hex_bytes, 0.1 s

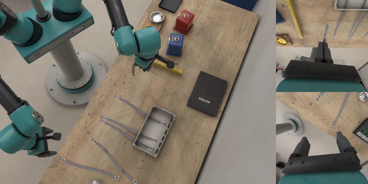R -357 972 188, 29 95 10, 28 1 -96, 80. L 33 893 493, 0 100 1, -60 0 -80, 2. Camera 1144, 0 92 39, 100 0 0

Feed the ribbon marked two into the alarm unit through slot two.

80180080080080080026575891B7F38097F87C4F24
